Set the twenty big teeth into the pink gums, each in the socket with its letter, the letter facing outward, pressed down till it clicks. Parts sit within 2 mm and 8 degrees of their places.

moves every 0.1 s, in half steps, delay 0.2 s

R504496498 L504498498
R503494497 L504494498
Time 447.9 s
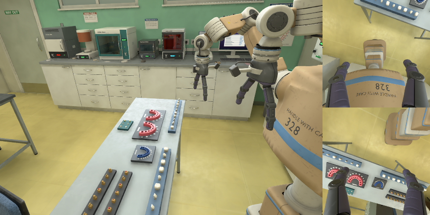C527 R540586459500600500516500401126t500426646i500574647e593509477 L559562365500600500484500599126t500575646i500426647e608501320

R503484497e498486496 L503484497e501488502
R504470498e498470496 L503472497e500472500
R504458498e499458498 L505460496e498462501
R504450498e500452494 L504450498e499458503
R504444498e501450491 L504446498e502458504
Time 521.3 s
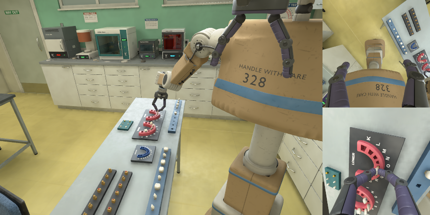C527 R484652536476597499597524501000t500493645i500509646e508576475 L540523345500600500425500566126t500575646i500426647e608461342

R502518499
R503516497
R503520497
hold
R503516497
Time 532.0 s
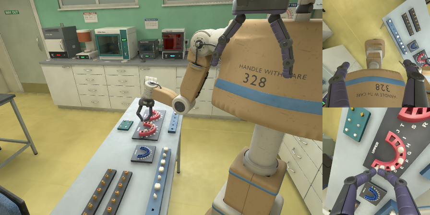C527 R465640492476597496596524514000t500493645i500509646e518593448 L540523345500600500425500566126t500575646i500426647e608461342

R548496604501566497500
R547498591502560499500
R539500573502548499500
R532504556502540499500
R524508537501528497500
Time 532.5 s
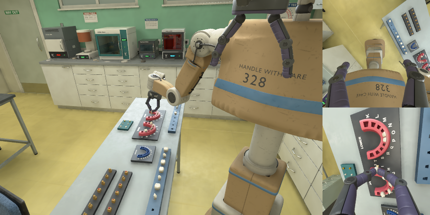C527 R477641520478597510587524457000t500493645i500509646e512587459 L540523345500600500425500566126t500575646i500426647e608461342

R517510525501518497500
R512510514502512499500
R508506508502506499500
R505502502
R505498502
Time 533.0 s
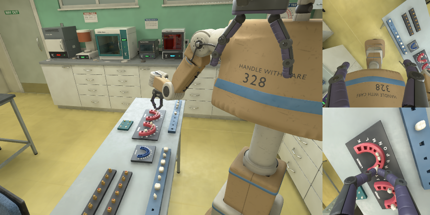C527 R481643528481597514576524440000t500493645i500509646e508585461 L540523345500600500425500566126t500575646i500426647e608461342

hold
hold
hold
R502504499499500498500
R503512501497500499500
R503518503
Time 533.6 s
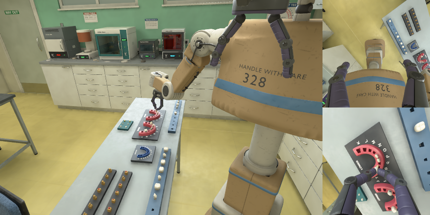C527 R482644529482597515576523440000t500493645i500509646e508584461 L540523345500600500425500566126t500575646i500426647e608461342

R505520502
R504514500500498500500
R504506498
R502500499
hold
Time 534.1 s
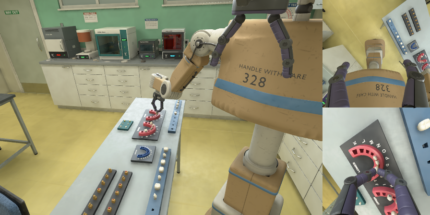C527 R482649529482598513577522440000t500493645i500509646e506583461 L540523345500600500425500566126t500575646i500426647e608461342

hold
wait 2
R501498497t500523486i500462473
R500500496
R501504497
R501510497
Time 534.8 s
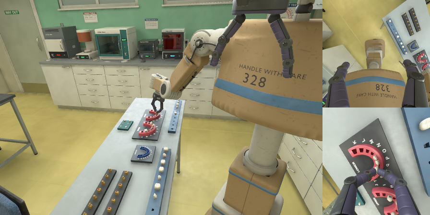C527 R481650529482598513577522440000t500493645i500508646e505583460 L540523345500600500425500566126t500575646i500426647e608461342

R502514499
R504518500
R504520500
R502520499
R504518498
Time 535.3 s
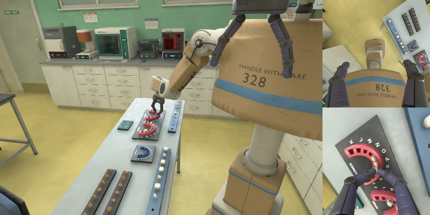C527 R481654529482598513577522440000t500493645i500508646e504583460 L540523345500600500425500566126t500575646i500426647e608461342

R504522498
Rt500525485i500463475
R502518499
R502508499
R504500498
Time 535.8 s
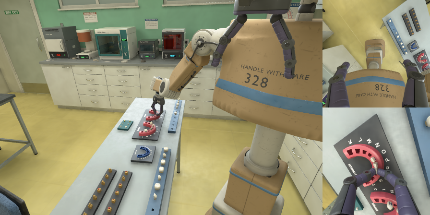C527 R481655529482597514577523441000t500492644i500508645e503582461 L540523344500600500425500566126t500575646i500426647e607461342

R502494499
R502490499
R504490498
hold
hold
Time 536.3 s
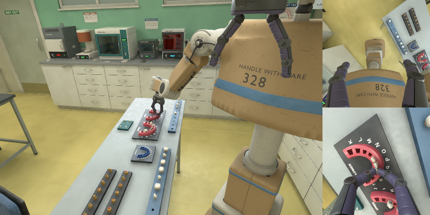C527 R481654529483598513577522440000t500493644i500508646e504583460 L540523345500600500425500566126t500575646i500426647e607461342

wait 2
R502494499t500513493i500479489
Rt500499500i500499500
R502482499t500498500i500502500
R501468497t500496500i500503499
R498458490499494498500t500494500i500505499
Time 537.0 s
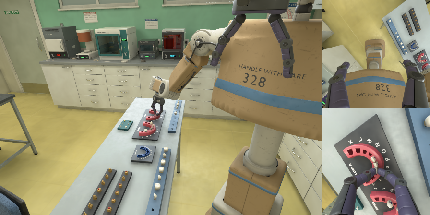C527 R481653529482598513577522440001t500492645i500510647e504583460 L540523345500600500425500566126t500575646i500426647e608460342

R491454478497486499500t500493501i500506500
R475468456497472499500t500492501i500507501e524518490
R465486437497460499500t500494501
R459496417497448497500
R453498405497440497500i500502500
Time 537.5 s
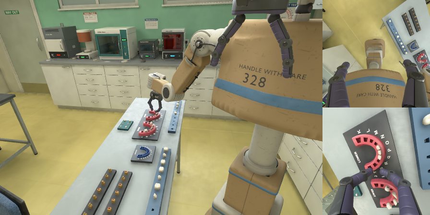C527 R476645520482598509587521456019t500482646i500517646e509587457 L540523345500600500425500566126t500575646i500426647e608461342

R451498395497436497500t500499500
R454498391497436497500i500501500
R459498387498436496500
R463498385499438498500
R465496380499436498500
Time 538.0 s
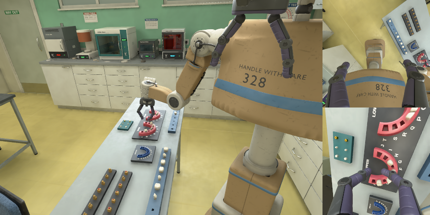C527 R463645492484599499598516510022t500480646i500519646e515592449 L540523345500600500425500566126t500575646i500426647e608461342

R467496379499436498500
R472498375498436496500
R476496376499438498500
R482496373499438498500
R486496374499438498500
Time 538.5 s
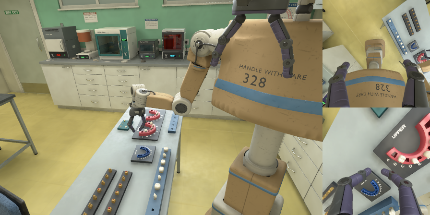C527 R454645459491599492577512563022t500480646i500519646e518594442 L540523345500600500425500566126t500575646i500426647e608461342

R492496371499436498500
R495496370502436499500
R500498370502438499500
R505498368500436500500
R509496366500436500500
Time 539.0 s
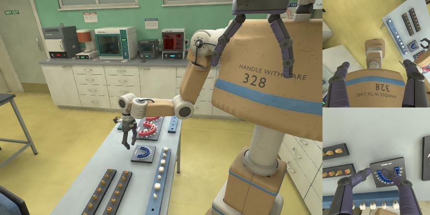C527 R451645425498600492530508595022t500480646i500519646e517594434 L540523345500600500425500566126t500575646i500426647e608461342

R514494368503436501500
R519494369503436501500
R523496373501438502500
R529496373501438502500
R532496376501438502500
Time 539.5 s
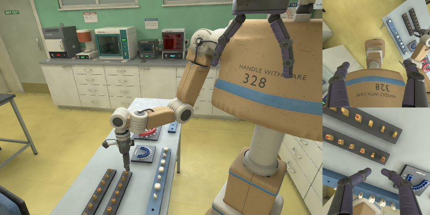C527 R455645390502600495472505596022t500480646i500519646e513592422 L540523345500600500425500566126t500575646i500426647e608461342

R540496377501436502500
R541496381499438503500
R546494381500436504500
R549494388500438504500
R550496397499442503500
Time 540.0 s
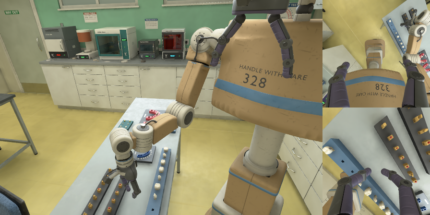C527 R465645358502600499424502565022t500480646i500519646e512587405 L540523345500600500425500566126t500575646i500426647e608461342

R548496413499450503500
R542496428499458503500
R532498447499468503500
R526498463498476501500
R520498474498484501500
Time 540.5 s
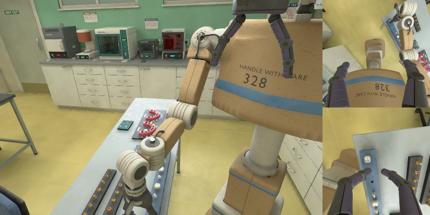C527 R475646336500600501404500527022t500480646i500519646e513579391 L540523345500600500425500566126t500575646i500426647e608461343

R512498486498490501500
R508498492498494501500
hold
hold
R503496501
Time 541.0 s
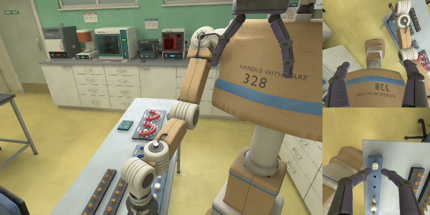C527 R478646332499600500402499517022t500480646i500519646e514577389 L540523345500600500425500566126t500575646i500426647e608461343

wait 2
R505506502
R509516501
R507522501
R505522502
R503518503
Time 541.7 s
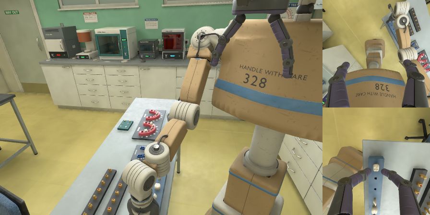C527 R479649331500600500402499518022t500480646i500519646e514577388 L540523345500600500425500566126t500575646i500426647e608461342

R503510501t500504500i500496500
hold
Rt500504500i500495500
Rt500504500i500495500
Rt500504500i500495500
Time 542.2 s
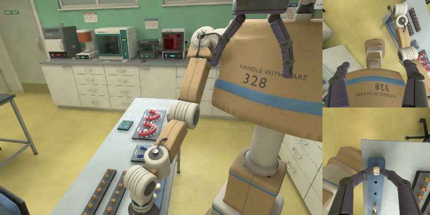C527 R479653331499600500402499518015t500484646i500516646e514576387 L540523345500600500425500566126t500575646i500426647e608461342

Rt500504498i500493497
Rt500515493i500477489
Rt500524487i500465478
Rt500526485i500463476
R503482503t500527485i500463476
R504466505500498500500
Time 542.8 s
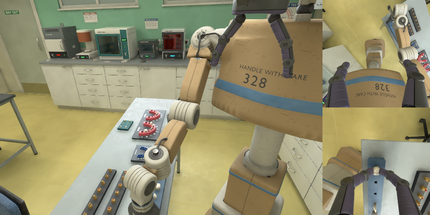C527 R479653331499600500402499518009t500487645i500513646e514576387 L540523345500600500425500566126t500575646i500426647e608461342

R503456516500494500500t500526486
R502452532501490502500
R502460558502484499500
R500470582502476499500
R498482605502470499500
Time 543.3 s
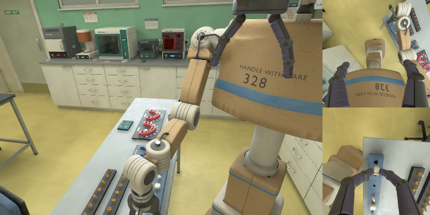C527 R479644336499600500401499512009t500487645i500513646e516583396 L540523345500600500425500566126t500575646i500426647e608461342

R498492620502464499500
R499498626502462499500
R500498624502462499500e544528568
R500498624502462499500
R500500624502462499500
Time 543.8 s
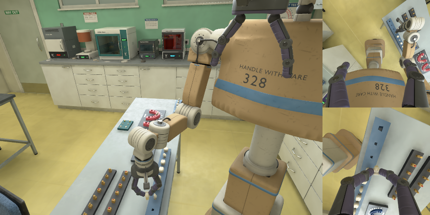C527 R478641365499600499402499482009t500487645i500513646e524594418 L540523345500600500425500566126t500575646i500426647e608461342

R500500624503462501500
R500498624503462501500
R499498626503462501500
R499498626502462499500
R500498624502462499500
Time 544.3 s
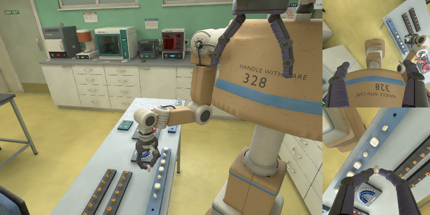C527 R477641398499600498414498449009t500487645i500513646e539597428 L540523345500600500425500566126t500575646i500426647e607461342

R501498626504462500500
R500498624504462500500
R499498626503462501500
R501498626503462501500
R500498624503462501500
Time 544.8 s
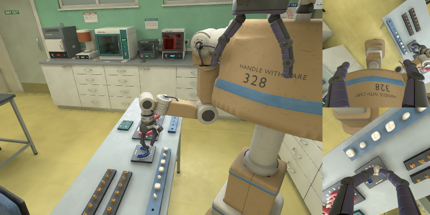C527 R476641432500600498437499423009t500487645i500513646e542597428 L540523345500600500425500566126t500575646i500426647e607461342

R500498628502462499500
R500498624502464499500
R501496626504462500500
R500496624503462501500
R501498626503462501500
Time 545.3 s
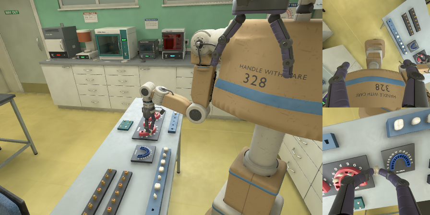C527 R475641465500600498466498406009t500487645i500513646e531597433 L540523345500600500425500566126t500575646i500426647e607461342

R501498626503462501500
R500496624502462499500
R499496622502462499500
R500496615503464501500
R501498601503468501500
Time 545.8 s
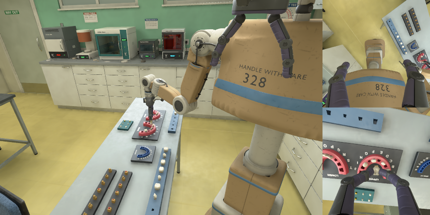C527 R475640498500600498501498400009t500487645i500513646e518592451 L540523345500600500425500566126t500575646i500426647e608461342

R501500584503474501500
R500502567503480501500
R502508547501486502500
R502512532501490502500
R503510518503494501500
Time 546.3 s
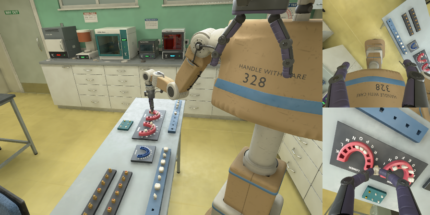C527 R474641521501600499525499403009t500487645i500513646e514583468 L540523345500600500425500566126t500575646i500426647e608461342

R504506509502496499500
R503502503
R501498502
R503498501501500502500
hold
